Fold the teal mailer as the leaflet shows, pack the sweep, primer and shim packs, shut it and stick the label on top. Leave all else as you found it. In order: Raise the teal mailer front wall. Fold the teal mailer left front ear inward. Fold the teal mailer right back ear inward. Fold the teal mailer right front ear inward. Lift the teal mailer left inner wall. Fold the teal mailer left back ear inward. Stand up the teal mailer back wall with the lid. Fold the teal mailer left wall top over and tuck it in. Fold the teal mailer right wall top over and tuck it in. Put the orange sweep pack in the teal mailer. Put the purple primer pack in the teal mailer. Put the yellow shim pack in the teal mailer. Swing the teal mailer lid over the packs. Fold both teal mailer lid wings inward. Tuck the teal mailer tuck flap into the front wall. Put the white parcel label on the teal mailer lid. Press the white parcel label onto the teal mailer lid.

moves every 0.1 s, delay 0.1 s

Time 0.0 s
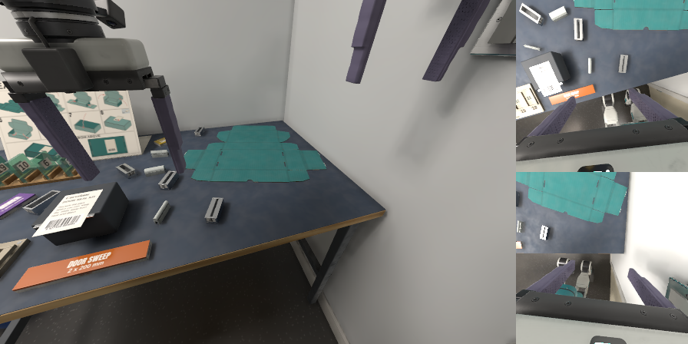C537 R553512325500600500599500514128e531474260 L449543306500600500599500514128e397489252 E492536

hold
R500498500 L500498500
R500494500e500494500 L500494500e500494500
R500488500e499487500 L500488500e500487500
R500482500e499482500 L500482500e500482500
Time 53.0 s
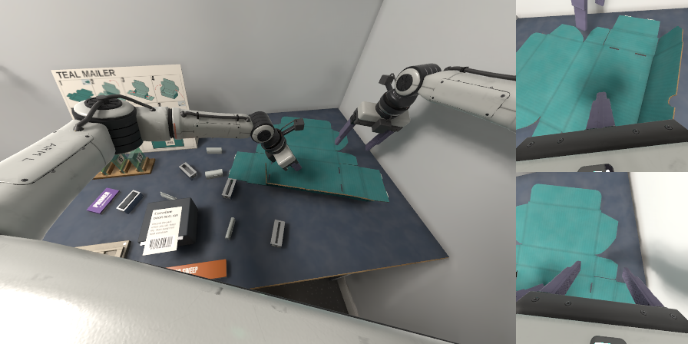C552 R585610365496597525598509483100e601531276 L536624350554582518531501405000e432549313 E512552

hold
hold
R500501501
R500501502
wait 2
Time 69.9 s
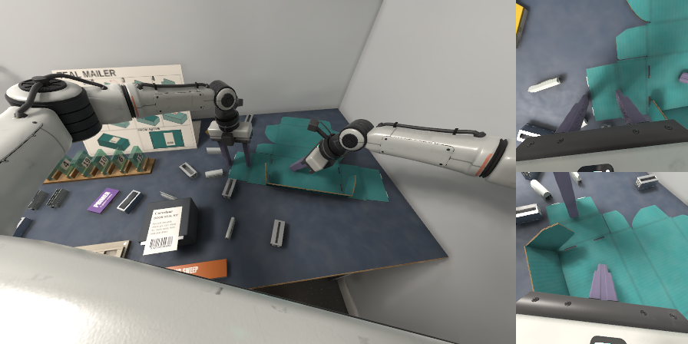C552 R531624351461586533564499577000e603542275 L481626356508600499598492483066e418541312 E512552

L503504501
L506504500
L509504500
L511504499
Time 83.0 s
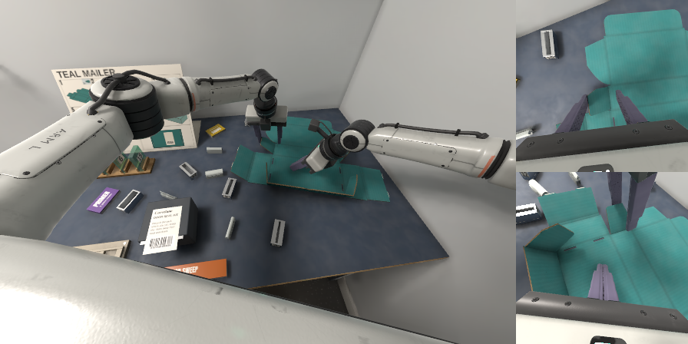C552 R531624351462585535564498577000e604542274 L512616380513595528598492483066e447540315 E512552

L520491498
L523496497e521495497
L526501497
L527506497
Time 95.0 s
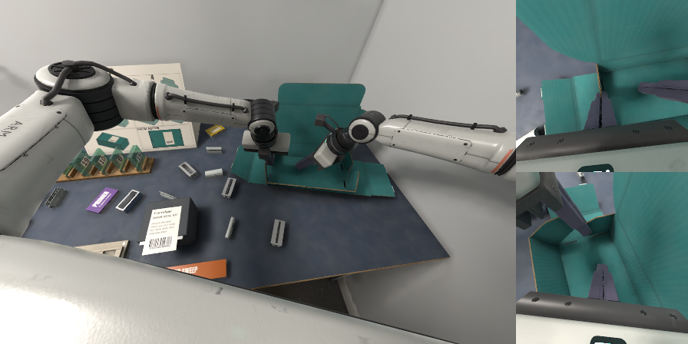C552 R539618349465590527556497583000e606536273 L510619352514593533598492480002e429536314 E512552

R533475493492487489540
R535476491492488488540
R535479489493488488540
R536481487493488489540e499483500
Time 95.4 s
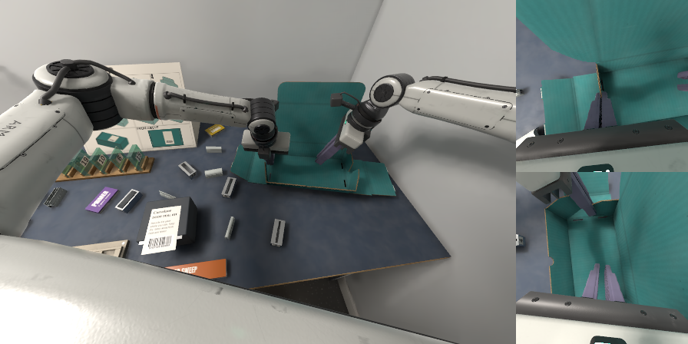C552 R554606345478597511539499592034e605529273 L510618352514593533598492480002e429536314 E512552

R537482485493488489540e500483499
R536484484493488489540e500484498
R531487484494489490531
R525489488495492492500
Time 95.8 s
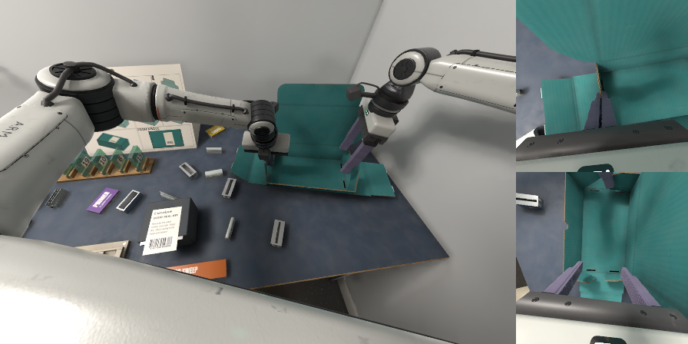C552 R568600339491600499523503597102e606524272 L510619352514593533598492480002e430536314 E512552

R515495493497496495500
hold
R501501500499500499500
hold
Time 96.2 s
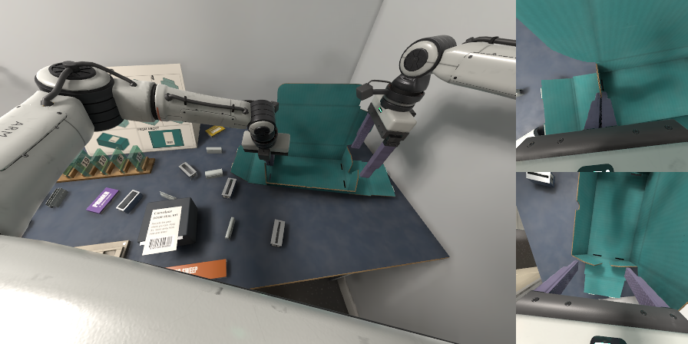C552 R575597335499600495516505599112e606522271 L510619352514593533598492480002e430536314 E512552

hold
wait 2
R499500500
R499499500
hold
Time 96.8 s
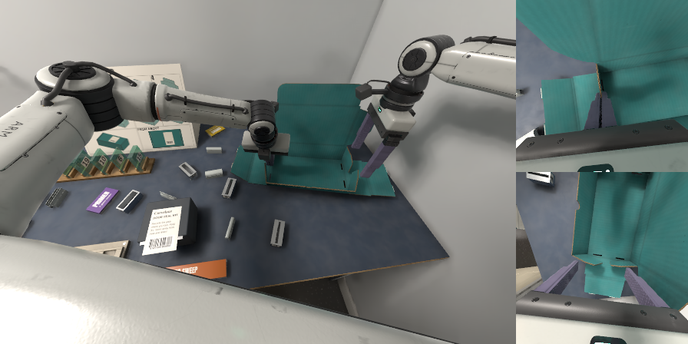C552 R575597335500600494516506599112e606522271 L510619352514593533598492480002e430536314 E512552

hold
hold
L500505500498500502500
L500505500499500504500
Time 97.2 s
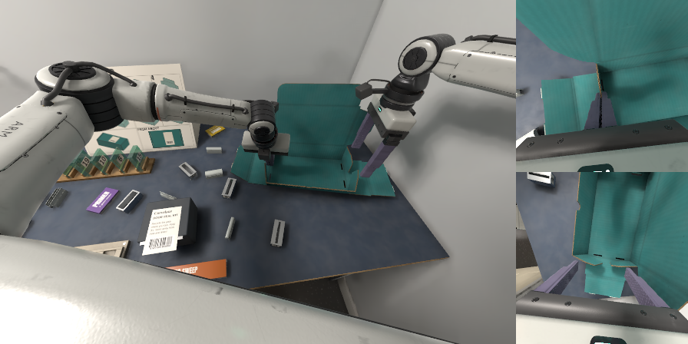C552 R575597335500600494516506599112e606522271 L510619352513593533598493480002e431536314 E512552

L500506500499500505500
L500506500499500505500
L500506500499500504500
L499506500499500504500
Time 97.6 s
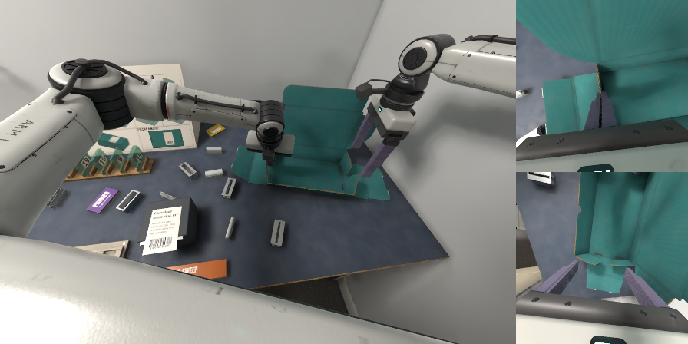C552 R575597335500600494516506599112e606522271 L510619352507594534598500480002e435536315 E512552

hold
hold
R501509501500500500497 L498505501499500502490
R502518501
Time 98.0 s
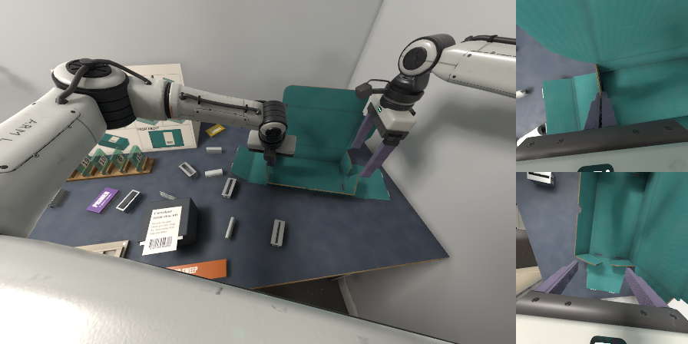C552 R575598335500600494516506599112e606522271 L511620352506594534598501480002e436536315 E512552

R502521500
R502520501500500501500
R501519502
R501517503501500500475 L498505500499500502528
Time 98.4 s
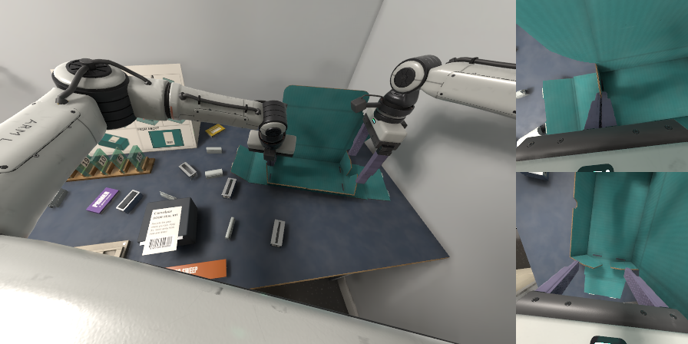C552 R576607335499600494516506599109e606527272 L511620352506594534598501481002e436536315 E512552

R501513505
R502513507502500500478
R502517506 L499503500
R502520508503500499500 L501502500
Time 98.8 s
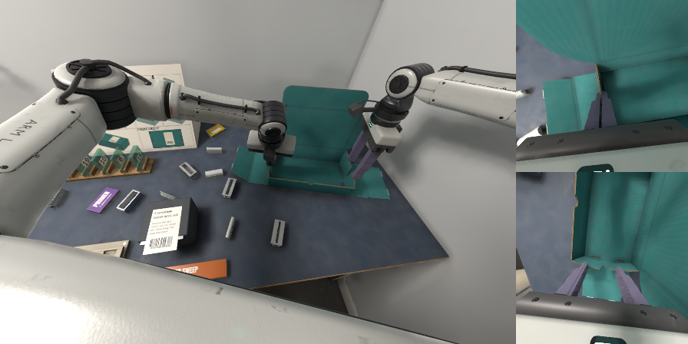C552 R577609338499600496516504599064e606529273 L510620352506594534598501480019e436536315 E512552

R497520505502500499505e497505503
R492520502500500500511e494505506 L501497501
R489521501 L500480496499500501500
R489522501 L496462493
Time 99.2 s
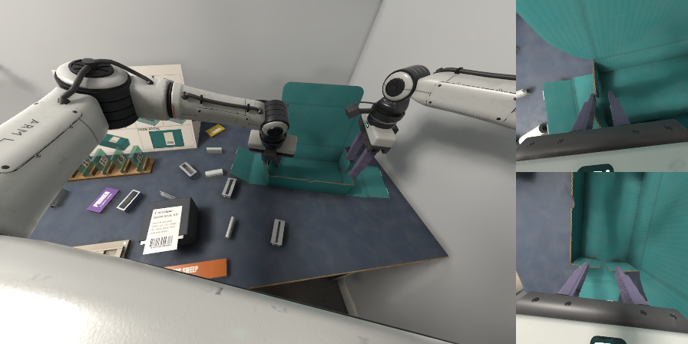C552 R574609341500600501517499599071e605527274 L511615351505594534598502480030e436534315 E512552

L485464499495499501500e483478498
R499524497 L472477507489498501536e477486497
L464484512486498501500e474492496
L462488512485498500500
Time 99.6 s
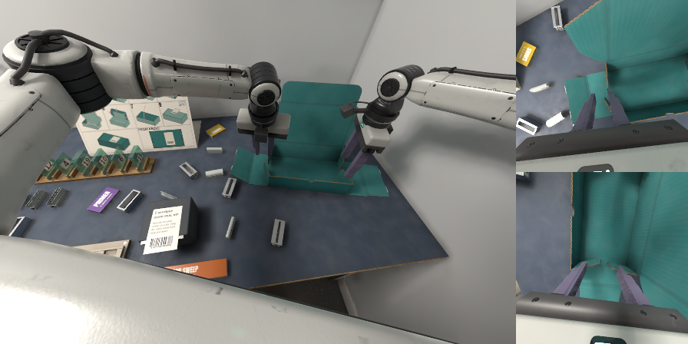C552 R572609341499600502517499599073e605528274 L501604352504597524598501482030e430528315 E512552

R503523497 L466500511486499496500
L473514509487500492500
L479520507489501491500
L486519505491501493500
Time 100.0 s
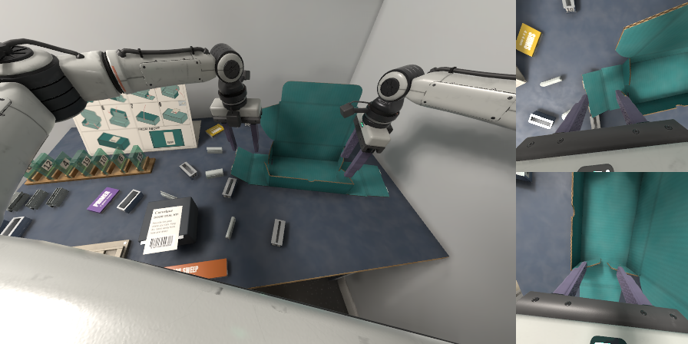C552 R572609341499600501516499599073e605528274 L486605355514599502598487483066e416533312 E512552

L493513503495500496500
hold
hold
hold
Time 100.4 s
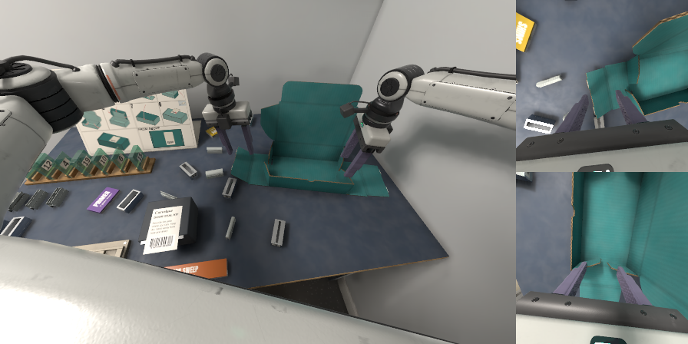C552 R572609341499600501516499599073e605528274 L484608355518598498597482484066e414535311 E512552

hold
hold
L503502503
L504502503
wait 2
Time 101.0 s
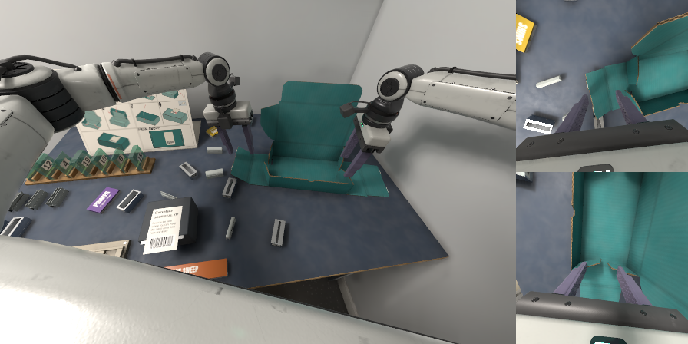C552 R572609341499600501516499599073e605528274 L485608355517598498597483484066e414535311 E512552

L500514501499499500500
R504522496495500500500 L499527499499498500500
R504522495 L498531498500498500500e499509500
R504522496495500499500 L499528498500498500500
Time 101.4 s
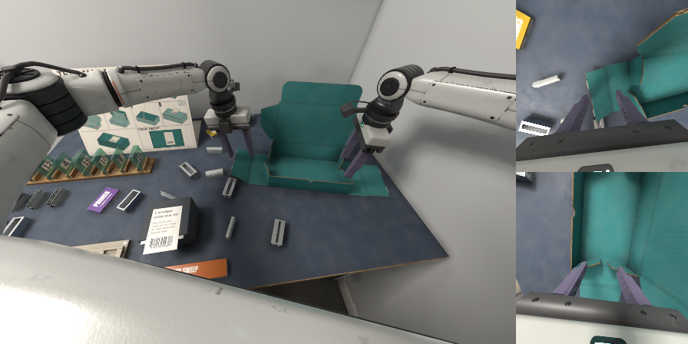C552 R572609340499600500516500599073e604528274 L484615354518598498597482486066e414538311 E512552

R504521495495500499500 L506516499499498498500
L512503500499499495500
R504521496496500500500 L514493500499500494500
L511489500499500495484
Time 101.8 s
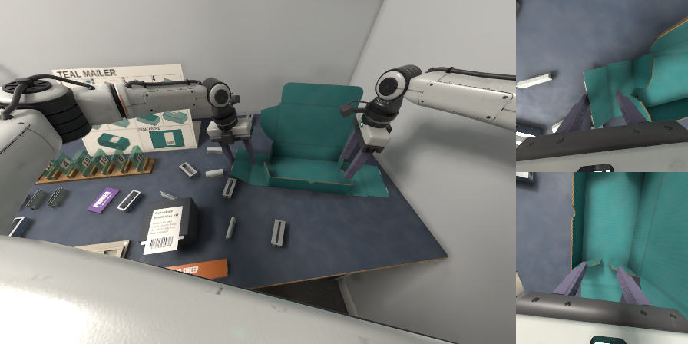C552 R572610340499600498516502599073e604528275 L487620353523597498597477488066e413541310 E512552

L509490501
L506493501
L504497501
hold
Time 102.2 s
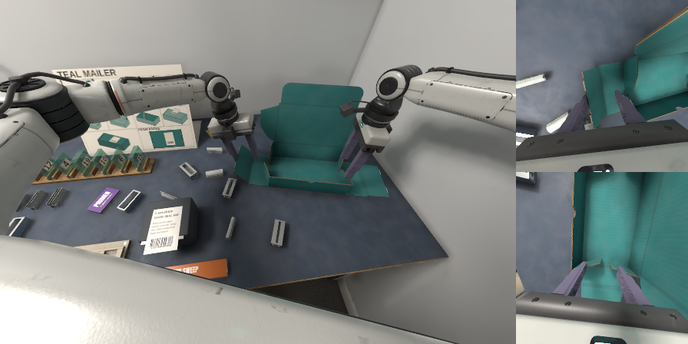C552 R572610340498600498516502599073e604528275 L489616353526597498596474488052e413540310 E512552

hold
L501502502500500500470
hold
hold
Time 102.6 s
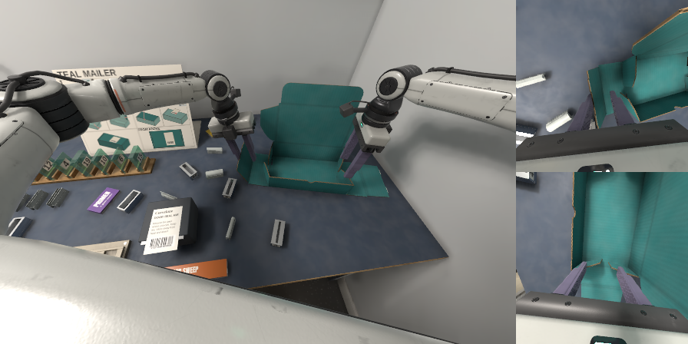C552 R572610340498600498516502599073e604528275 L490615353526597498596474488029e413540310 E512552

hold
L501502502499500500480
L502504502
L501507502
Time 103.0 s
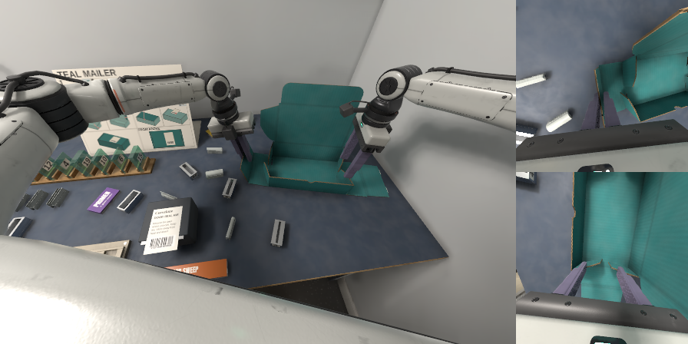C552 R572610340498600498516502599073e604528275 L490615353527596498596473488002e413540310 E512552

L501505502
hold
L500502502
hold
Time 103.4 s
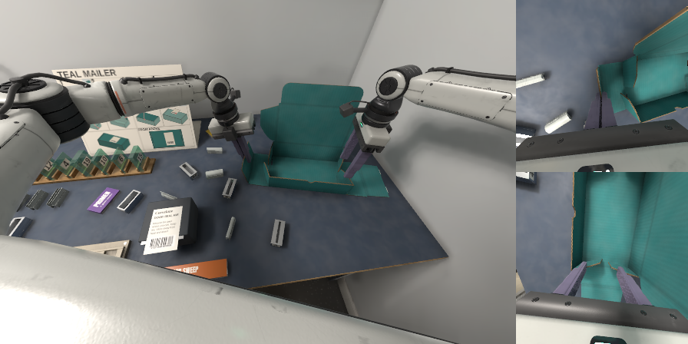C552 R572610340498600498516502599073e604528275 L490616353527596498596473488002e413540310 E512552

hold
hold
hold
L501498501500500502500
L502494501500500503500
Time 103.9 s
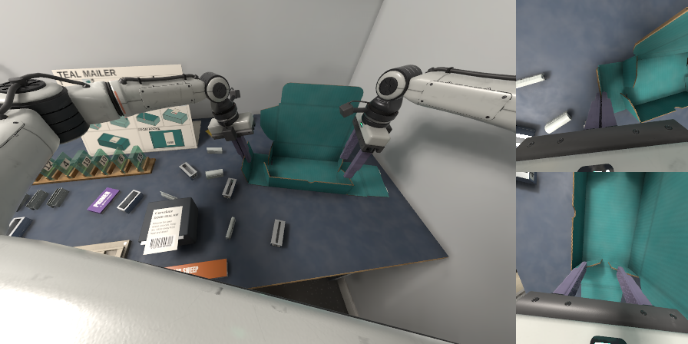C552 R572610340498600498516503599073e604528275 L490615353526596498596474488002e413540310 E512552

L502492501500500504500
L503491501500500504500
L505490500500500504500
L507488500500500504500
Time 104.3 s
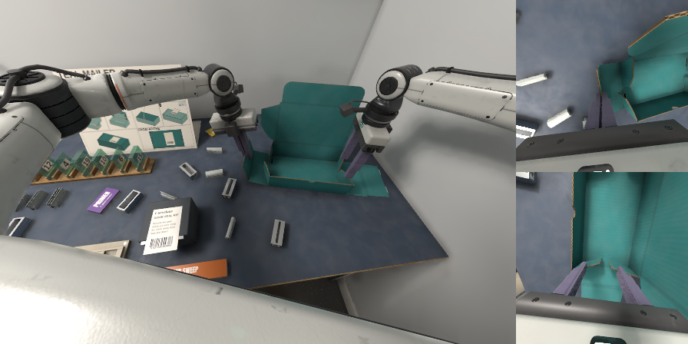C552 R572610340498600498516502599073e604528275 L491611352521598498597479488002e416537311 E512552

L509487500500500505500
L511487500500500505500
L513489500500500505500
L516491500500500504500e520487504
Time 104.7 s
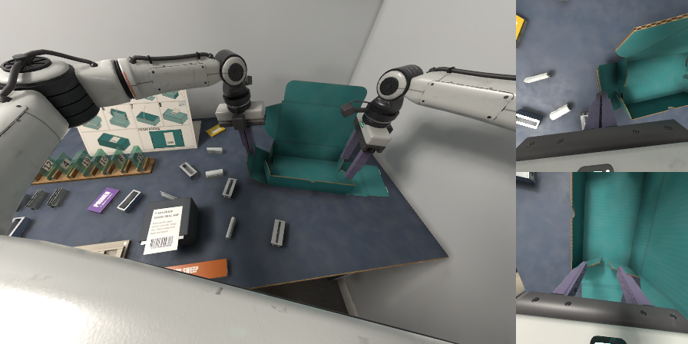C552 R572610340498600498517503599073e604528275 L494605352513599499598487489002e423533313 E512552

L516491500500501504500e520487503
L516491500500501505500e522493503
L516493500500500505500e521496502
L516496500500500504500e520494501
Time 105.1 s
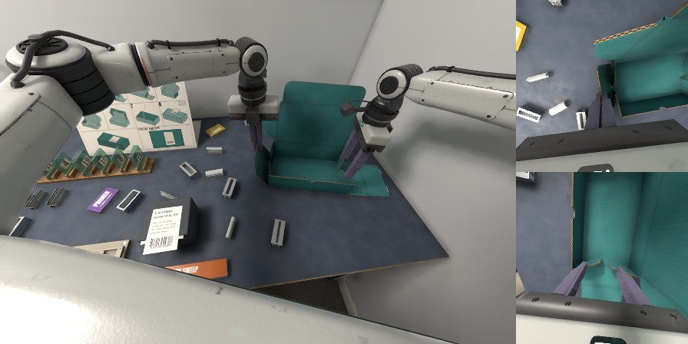C552 R572610340498600498516503599073e604528275 L501600351505600500599495488002e432529315 E512552

L516497500500500504500e522496501
L516497500500500504500e521497500
L515499500500500504500
L513500500500500504500
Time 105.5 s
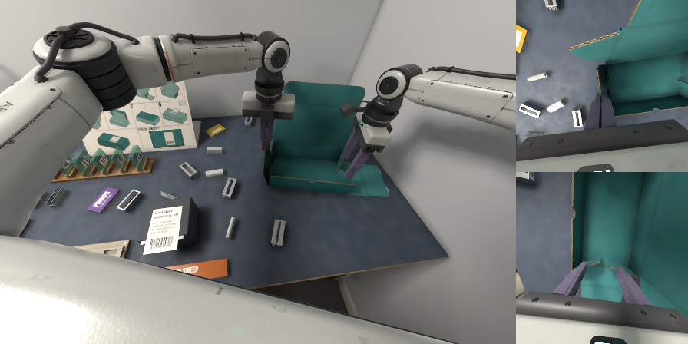C552 R572609340498600498516503599073e604528275 L506598350498600501599502488002e442527315 E512552

L513501501500500503500
L512501501500501503528
hold
L504502502500500500500
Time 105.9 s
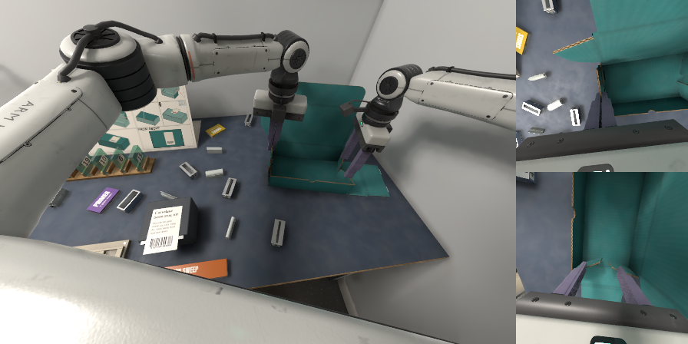C552 R572609340498600498516503599073e604528275 L510598350493600502599507488002e449526314 E512552

hold
L501502502
hold
hold
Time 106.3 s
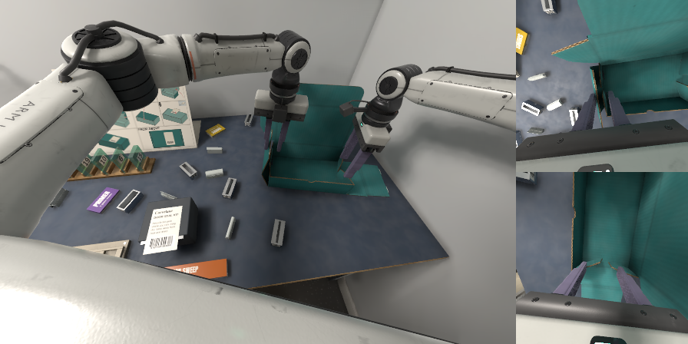C552 R571610340498600498516503599073e604528275 L510598350494600502599507488030e449526314 E512552

L499501502499500498500
L496498503498500494512
L486486504498500488500
L477476505498500485500
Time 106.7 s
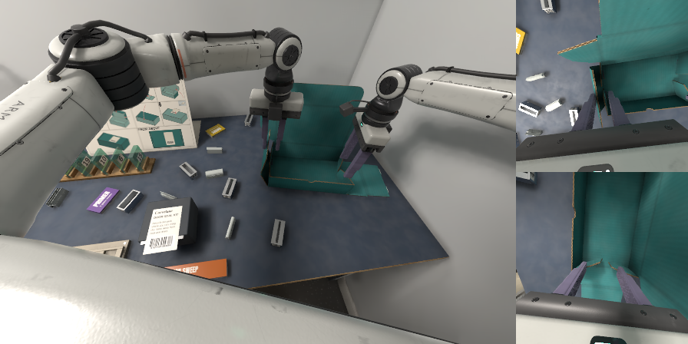C552 R571610340498600498516503599073e603528275 L507595350503600500599497488030e439526315 E512552

L474483506498500487500
L475496505498500491500
L476503505498500492500e464506493
L476503505498500492500e466504491
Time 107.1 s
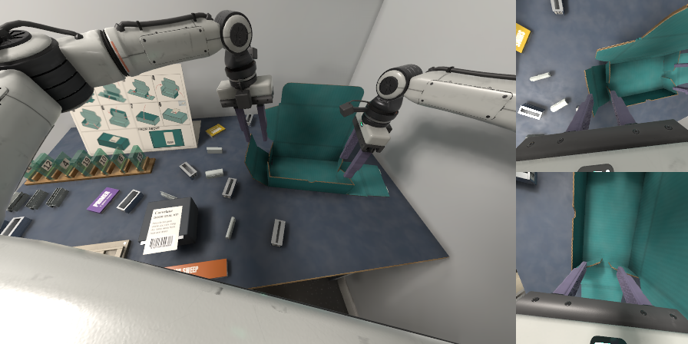C552 R571610340498600498516503599073e604528275 L495590352521598499597479488042e419527312 E512552

L476507505498500493500
L476510505498500493500
L477512505498500493500
L477514505499500492500
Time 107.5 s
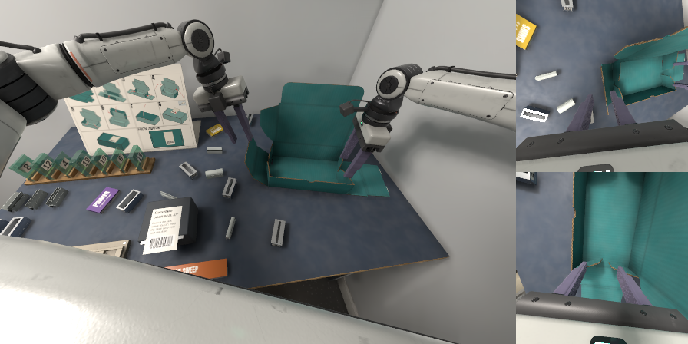C552 R571609340498600498516503599073e604528275 L484593353532595497594468489042e405531307 E512552

L480523504498500489500
L486533504498500487500
L503535503498500486500
L521532500498500487500
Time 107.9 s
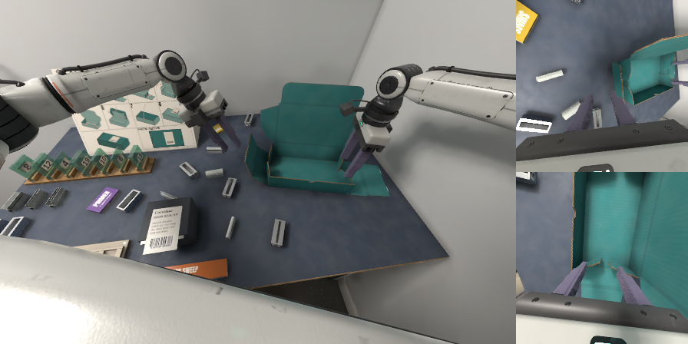C552 R572609340498600498516503599073e604528275 L479605354550586495586450490042e396542302 E512552

L533522498498500488500e507518502
L536513497498500489500e509513503
L529507498499500491500
L521505500499500494500
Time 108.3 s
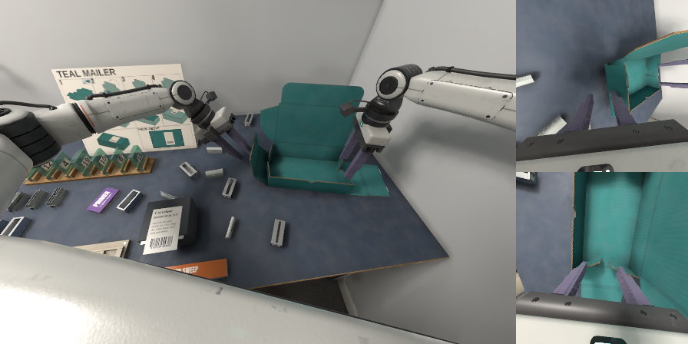C552 R571610340498600498516503599073e604528275 L492611352564577493576436491042e399549302 E512552

L518505500499500495500
L517505499499500495500
L516505499
L515504499
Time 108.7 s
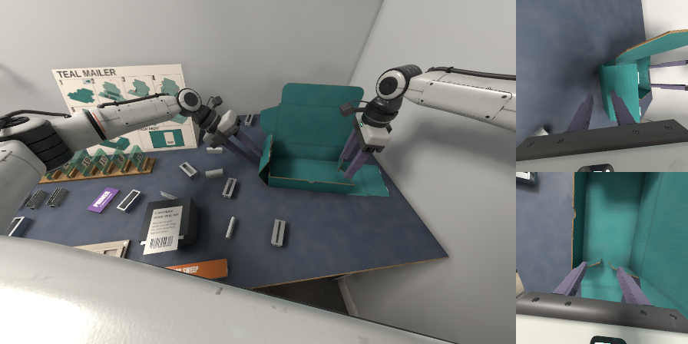C552 R571610340498600498516503599073e604528275 L499612352570571493571430491042e402552303 E512552

L514504499
L513504499
L508505500
hold
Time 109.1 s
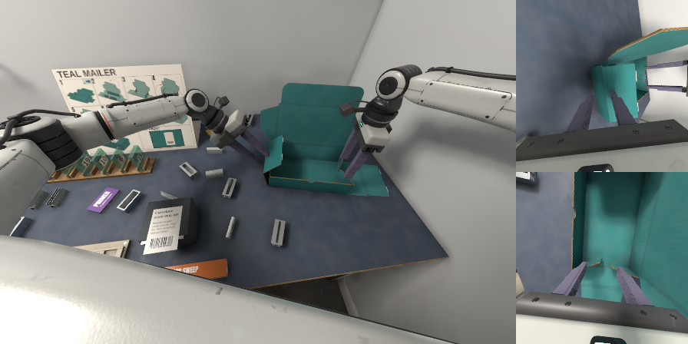C552 R571610340498600498516503599073e604528275 L503611351570571493571430491042e404552304 E512552

hold
L506506500500500504503
L511505500500500506500
L513504499500500507500
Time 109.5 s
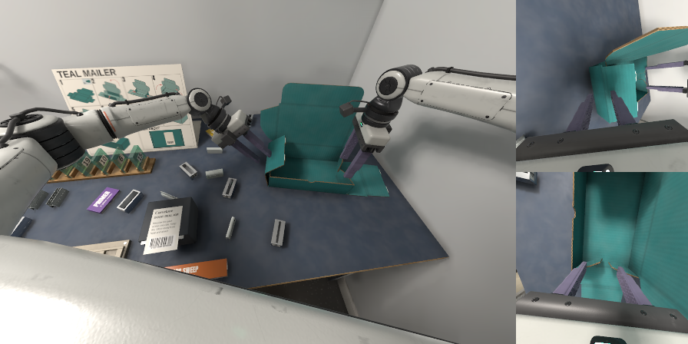C552 R571610340498600498516503599073e604528275 L506610351568573493573432491042e406551306 E512552

L512504500501500508506
L512505500502500509500
L514504501502499508500
L514504501503498508500e516486509
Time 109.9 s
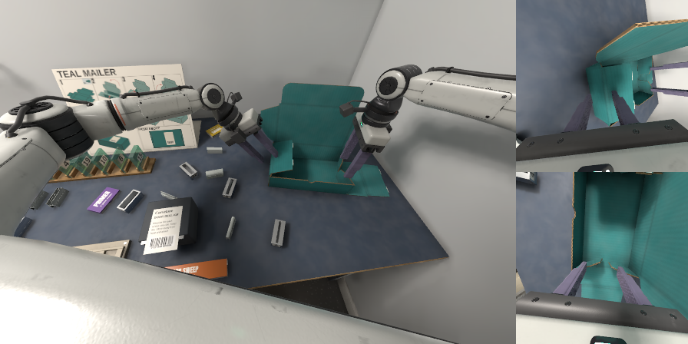C552 R572610340498600498516503599073e604528275 L511611350560580496580440490048e412548309 E512552

L512504502504497509500
L511504504507496511500
L510505507511495512500
L507505508513494513500
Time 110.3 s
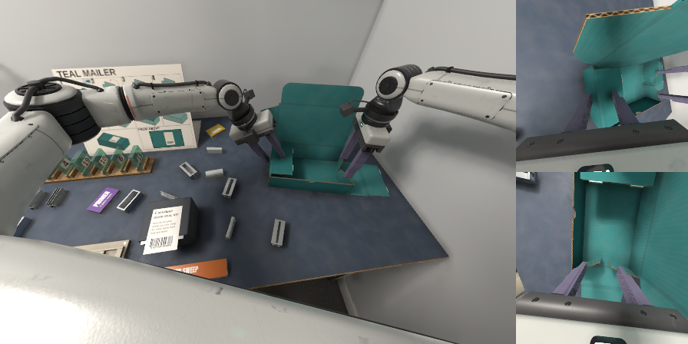C552 R571610340498600498516503599073e604528275 L515611351547588508588454489049e418540312 E512552

L504505508513495513500
L503507509513496512497
L502509510513496512500
L501511511514496511500
